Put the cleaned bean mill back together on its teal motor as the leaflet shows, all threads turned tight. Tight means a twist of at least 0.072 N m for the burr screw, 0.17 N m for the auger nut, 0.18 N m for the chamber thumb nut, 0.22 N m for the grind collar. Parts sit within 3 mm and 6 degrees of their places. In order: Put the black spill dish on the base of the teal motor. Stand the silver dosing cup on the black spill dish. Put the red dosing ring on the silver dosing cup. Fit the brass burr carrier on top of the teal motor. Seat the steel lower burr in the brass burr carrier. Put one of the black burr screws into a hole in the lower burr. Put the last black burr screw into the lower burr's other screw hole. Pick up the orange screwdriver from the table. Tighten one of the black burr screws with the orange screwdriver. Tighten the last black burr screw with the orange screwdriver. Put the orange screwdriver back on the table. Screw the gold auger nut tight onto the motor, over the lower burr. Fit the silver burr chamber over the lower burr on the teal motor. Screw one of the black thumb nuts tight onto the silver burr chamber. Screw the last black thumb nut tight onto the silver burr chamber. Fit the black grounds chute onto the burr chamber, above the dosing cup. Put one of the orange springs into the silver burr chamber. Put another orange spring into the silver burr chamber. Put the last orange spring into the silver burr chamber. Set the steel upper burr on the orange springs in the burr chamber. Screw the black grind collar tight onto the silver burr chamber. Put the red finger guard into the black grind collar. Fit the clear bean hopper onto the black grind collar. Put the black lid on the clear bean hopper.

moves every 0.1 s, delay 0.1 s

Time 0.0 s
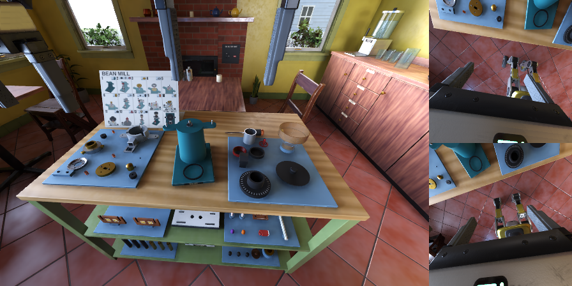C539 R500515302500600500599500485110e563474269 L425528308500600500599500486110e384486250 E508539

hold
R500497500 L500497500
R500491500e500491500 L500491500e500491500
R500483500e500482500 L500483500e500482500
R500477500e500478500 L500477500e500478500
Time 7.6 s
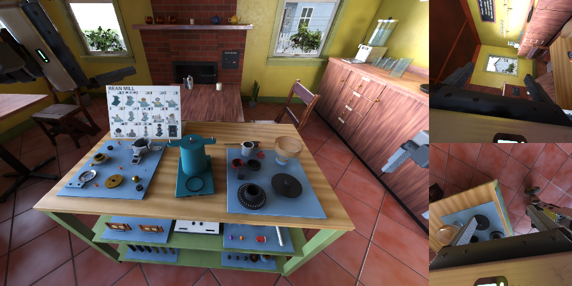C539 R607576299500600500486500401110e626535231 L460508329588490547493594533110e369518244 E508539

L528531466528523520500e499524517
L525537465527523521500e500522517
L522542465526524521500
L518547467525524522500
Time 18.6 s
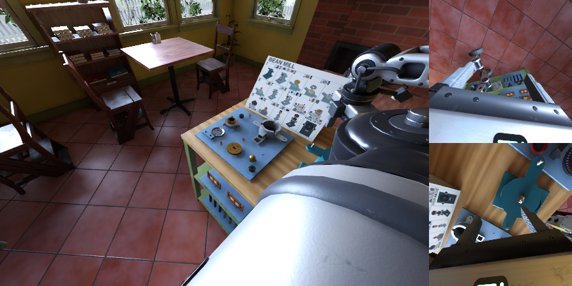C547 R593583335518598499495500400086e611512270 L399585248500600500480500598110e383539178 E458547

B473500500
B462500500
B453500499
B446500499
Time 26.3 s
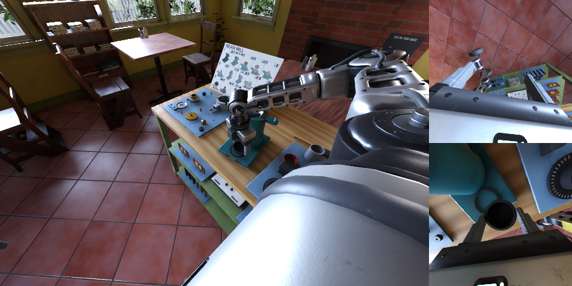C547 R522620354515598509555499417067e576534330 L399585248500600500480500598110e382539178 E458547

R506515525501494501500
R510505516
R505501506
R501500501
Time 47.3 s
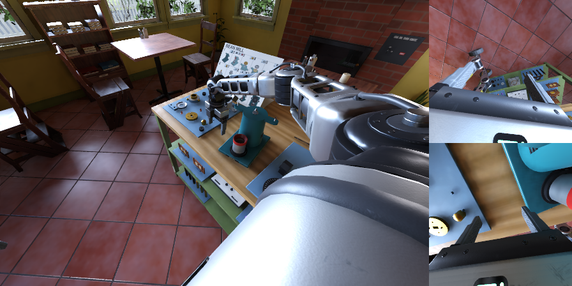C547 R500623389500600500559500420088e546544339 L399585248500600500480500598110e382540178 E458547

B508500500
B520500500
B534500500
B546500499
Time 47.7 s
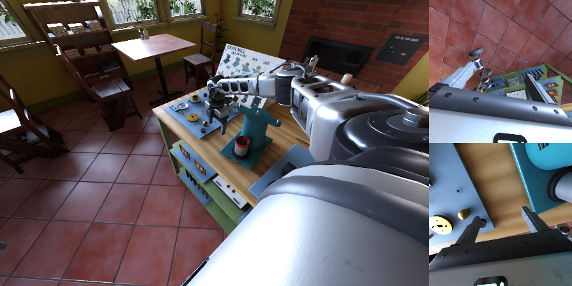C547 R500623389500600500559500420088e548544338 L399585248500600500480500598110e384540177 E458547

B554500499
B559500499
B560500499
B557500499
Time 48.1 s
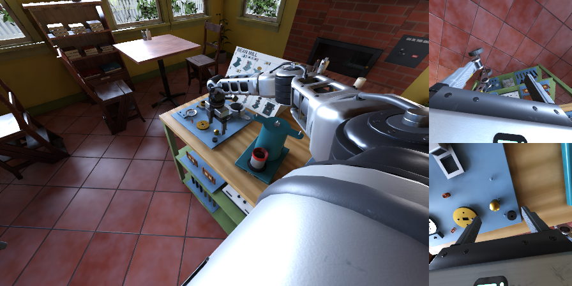C547 R500623389500600500559500420088e547543339 L399585248500600500480500598110e382540178 E458547

B550500500
B540500500
B528500500
B514500500
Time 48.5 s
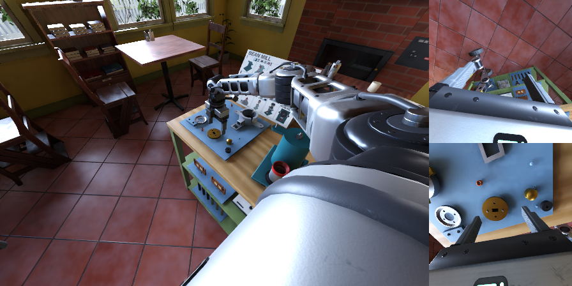C547 R500623389500600500559500419088e547543339 L399585248500600500480500598110e383540178 E458547

hold
hold
hold
hold
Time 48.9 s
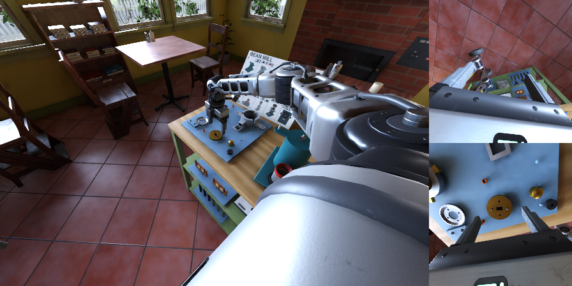C547 R500623389500600500559500420088e546543339 L399585248500600500480500598110e382540179 E458547

hold
hold
R500502500
R498513500
R497524501
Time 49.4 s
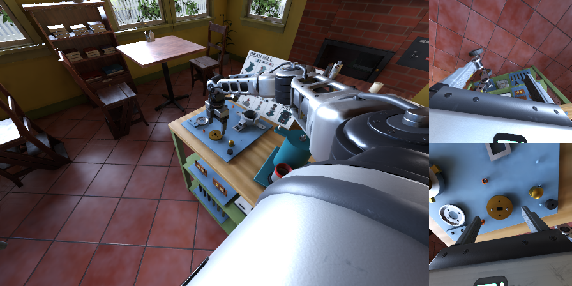C547 R500624389500600500559500419088e545545339 L399585248500600500480500598110e382540179 E458547

R498527500
R499523500
R500514500
R500506500500500500471
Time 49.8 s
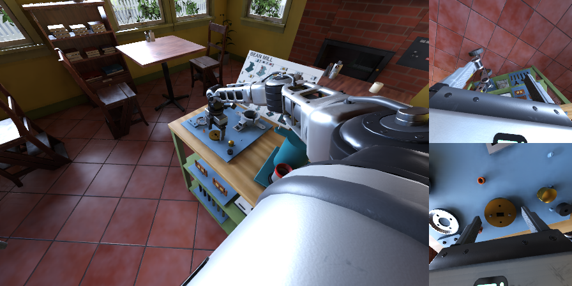C547 R499635389500600500559500420088e541550338 L399585248500600500480500598110e382540178 E458547

hold
hold
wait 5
R500500499
hold
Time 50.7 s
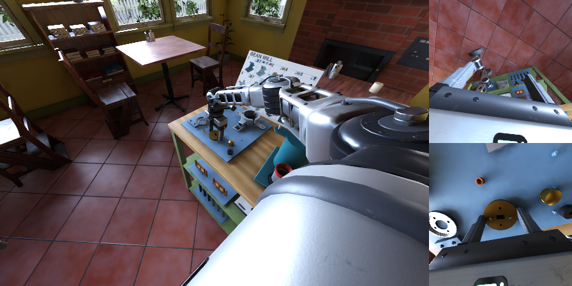C547 R499635389500600500559500419069e541550338 L399585248500600500480500598110e382540178 E458547

hold
hold
R501493500
R502485499
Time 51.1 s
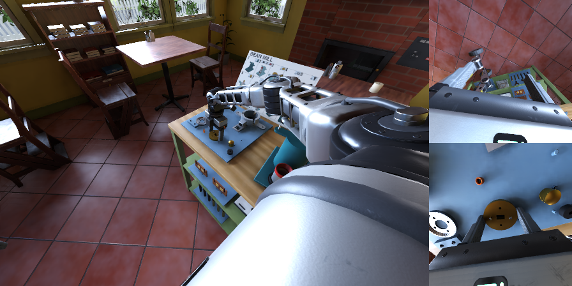C547 R500633389500600500559500419069e541549338 L399585248500600500480500598110e382540178 E458547

R510470495500498500500
R520459488500496500500
R531452482500494500500
R538452477500493500500
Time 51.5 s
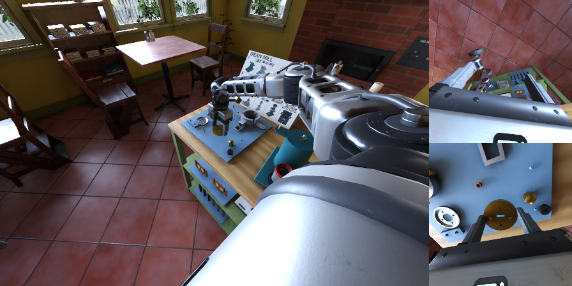C547 R510616383500600501565500424069e558540337 L399585248500600500480500598110e382540178 E458547

R541452475500492500500
R542452474499492500500
R542451475499492500500
R542452475499492500500
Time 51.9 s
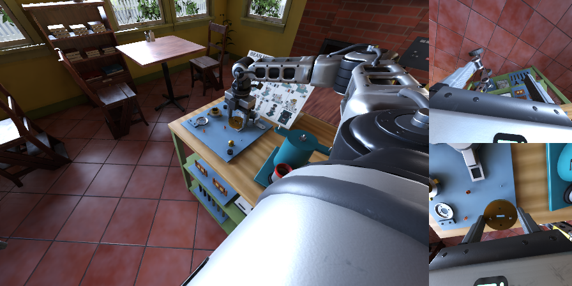C547 R526598373500600501572500431069e581531327 L399585248500600500480500598110e382540178 E458547

R545457473499492500500
R549463471499491500500
R553476468500491500500
R556488466500492500500e536493447
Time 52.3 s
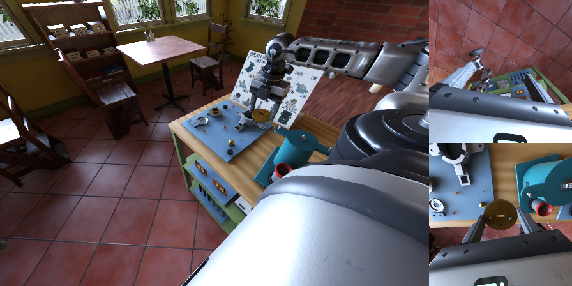C547 R547583361500600501581501441069e598525310 L399585248500600500480500598110e382540178 E458547

R558497465499492500500e531495443
R556503466499492500500e524496444
R547508472500493499500e517496451
R535510479500495499500e509498466
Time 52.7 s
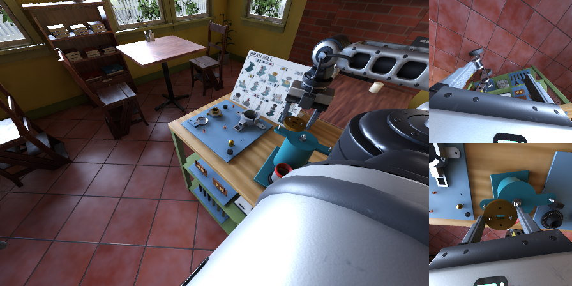C547 R570584346500600501587501451069e609523286 L399585248500600500480500598110e382540179 E458547

R519506489
R506501497500499500500
hold
hold
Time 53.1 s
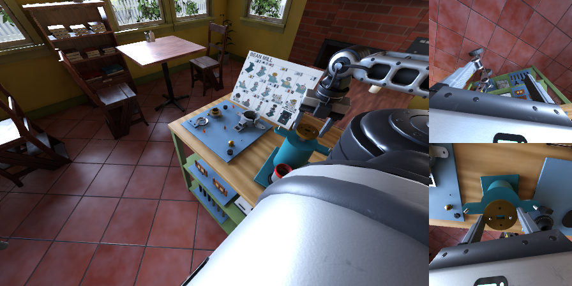C547 R575586344500600500588500453069e610523281 L399585248500600500480500598110e382540178 E458547

R500504500
R500510500
R500511500
R500509500
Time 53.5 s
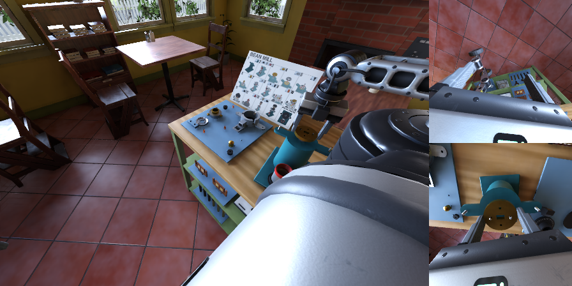C547 R575590344500600500588500453069e610523281 L399585248500600500480500598110e382540178 E458547

R500509500
R500508500
R500504500
hold
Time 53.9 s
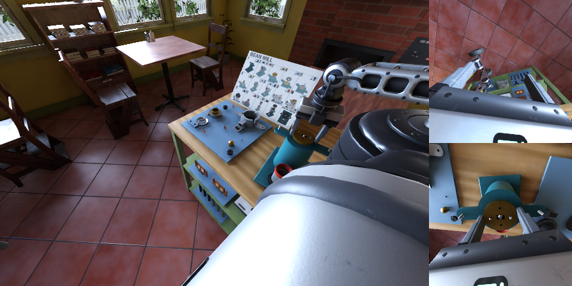C547 R575593344500600500588500453069e610523282 L399585248500600500480500598110e382540178 E458547

hold
R500500500
R500502500
hold
R500501500500500500511
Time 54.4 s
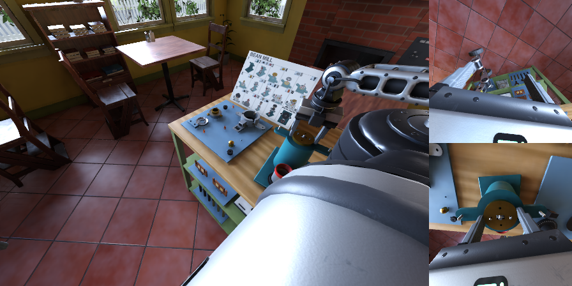C547 R575594344500600500588500453069e610523282 L399585248500600500480500598110e382540178 E458547

hold
R500500499
hold
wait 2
R500487500
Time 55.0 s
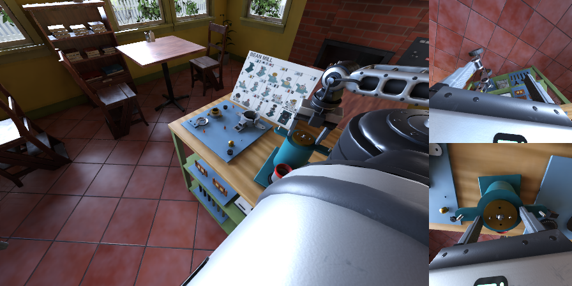C547 R575594344500600500588500453080e610523282 L399585248500600500480500598110e382540178 E458547

R498475501
R488475507500502500500e498503509
R476480515499503500500
R462488524499503500500
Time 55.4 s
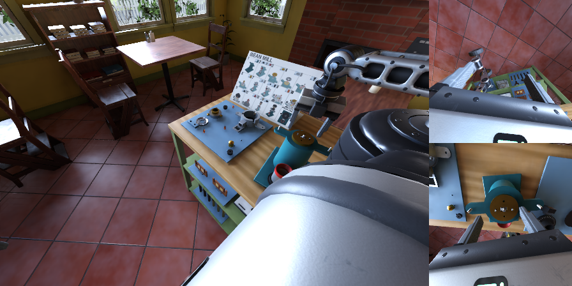C547 R570584347500600500587500451080e609524287 L399585248500600500480500598110e382540179 E458547

R453494529500504500508
R449498531500505500500
R449500531500505500500
R451508530501505500500
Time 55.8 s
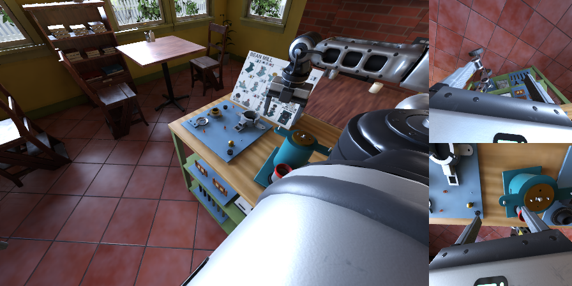C547 R546583362500600499583500444088e599525309 L399585248500600500480500598110e382540178 E458547

R454517528501505500500
R460530524500505500500
R465541522500505500500
R468546520501504500500
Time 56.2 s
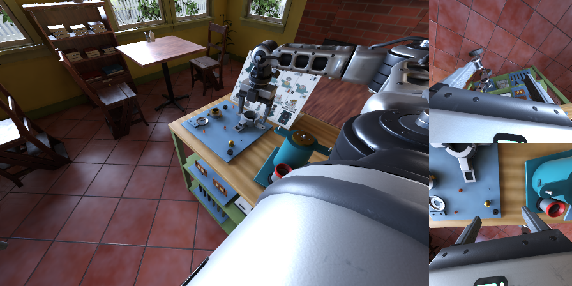C547 R528598372501600499578499438088e584530325 L399585248500600500480500598110e382540178 E458547

R469547519501504501500
R470547519501505501500
R472546519501505500500e462517518
R476538516501503500500
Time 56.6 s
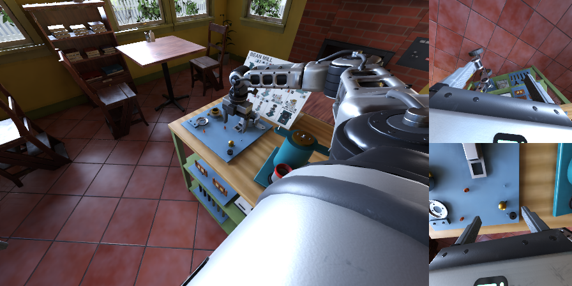C547 R515617380500600499574499433088e567537334 L399585248500600500480500598110e382539178 E458547

R482528513501502500500
R491516507
R498505503
hold
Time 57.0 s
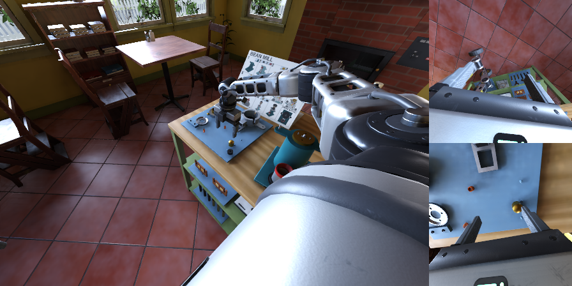C547 R511622383500600499573499432088e559541337 L399584248500600500480500598110e382539178 E458547

hold
hold
hold
B503500500
B513500500
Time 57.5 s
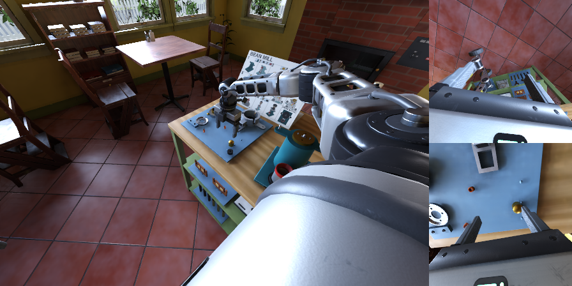C547 R511622383500600500573500432088e560541337 L399584248500600500480500598110e382540179 E458547

B528500500
R499502501500501500500 B543500501
B553500501
B557500501
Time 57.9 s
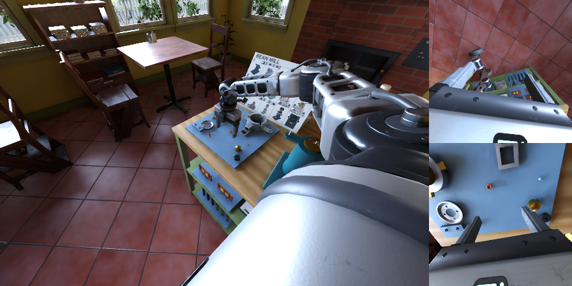C547 R511623383500600500572500431088e560540337 L399584248500600500480500598110e382540178 E458547

B558500500
B554500500
B547500501
B535500501
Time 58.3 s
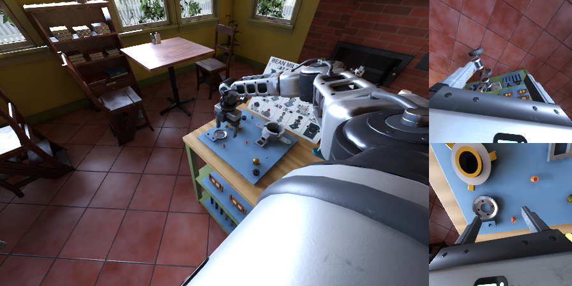C547 R512623382500600500572500431088e560540336 L399585248500600500480500598110e382539178 E458547

B521500500
hold
hold
hold
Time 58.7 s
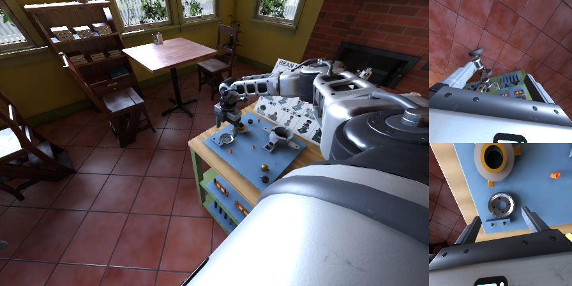C547 R511622383500600500572500431088e560541337 L399584248500600500480500598110e382540179 E458547

hold
hold
hold
hold
R501513501
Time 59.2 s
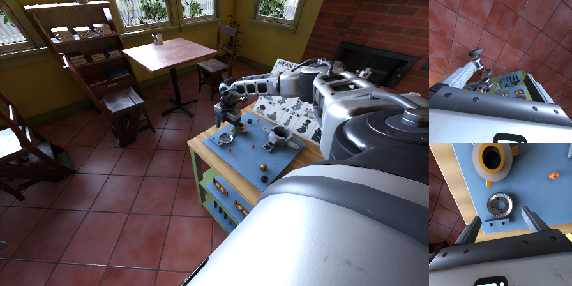C547 R511623383500600500572500431088e560540337 L399584248500600500480500598110e382540179 E458547

R502526502
R501528501
R500522500
R500514500
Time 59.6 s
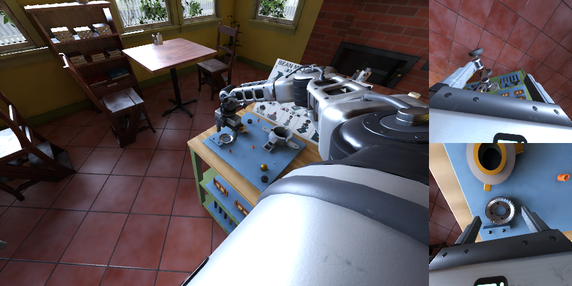C547 R512632383500600499572500431088e556545337 L399584248500600500480500598110e382540178 E458547

R500506501501500500471
hold
R500500500500500500500
hold
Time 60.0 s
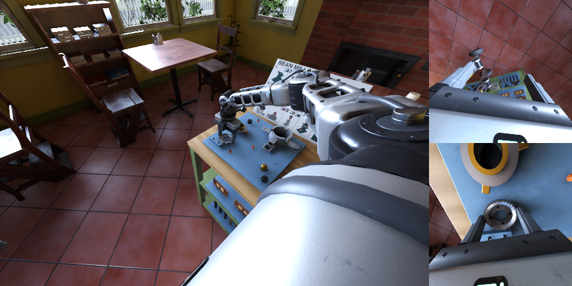C547 R512635383500600500572500431069e556546337 L399584248500600500480500598110e382540178 E458547

hold
hold
R500493500
R502485499
R511475493
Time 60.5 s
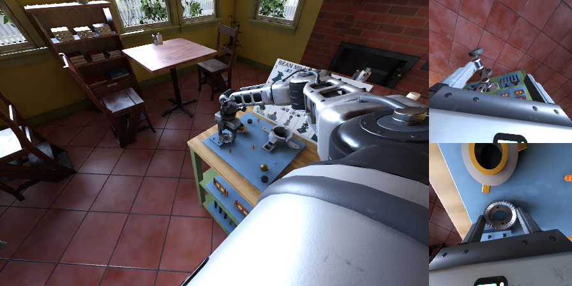C547 R513631382500600500572500431069e558545337 L399584248500600500480500598110e382540178 E458547

R521468485
R534467477500499500500
R542469471
R546470468499499500500
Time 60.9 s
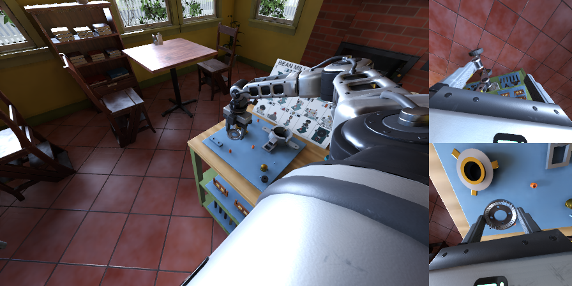C547 R528617372500600501573501432069e576535330 L399584248500600500480500598110e382540178 E458547

R546470468499499500500
R546470468499499500500
R546471468499499500500
R547471468499499500500e535481454
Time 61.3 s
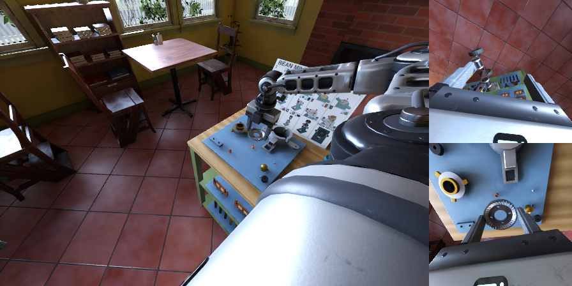C547 R546605360500600501574501433069e596525313 L399584248500600500480500598110e382540178 E458547

R547470468499499500500e531483450
R546470468e527484446
R546471468499499500500e521485445
R546472469500498499500e516485443
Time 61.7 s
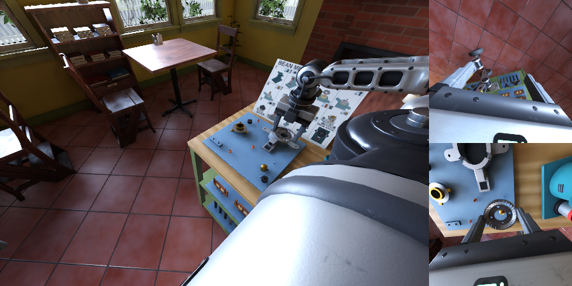C547 R566592346499600500575501434069e607518290 L399584248500600500480500598110e382540178 E458547

R546473469e511488443
R540481473499499500500
R530490479
R517496488
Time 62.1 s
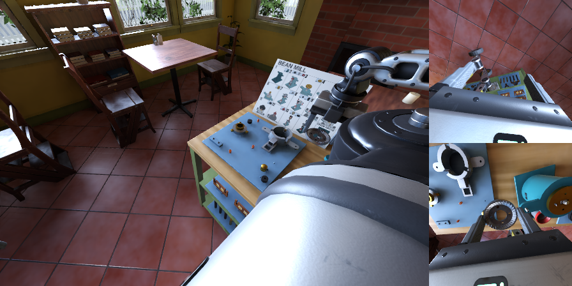C547 R584584334500600500576500435069e610514269 L399584248500600500480500598110e382540178 E458547

hold
hold
hold
hold
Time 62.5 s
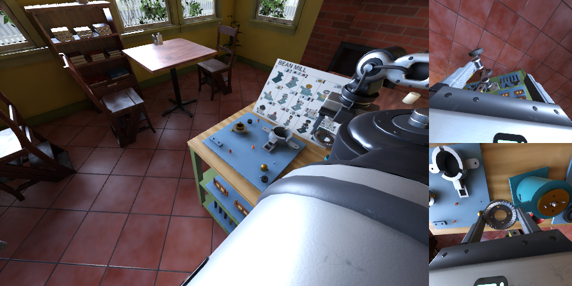C547 R584584333500600500576500435069e610514268 L399584248500600500480500598110e382540178 E458547

B498500500
B490500500
B476500500
B462500500
B451500500
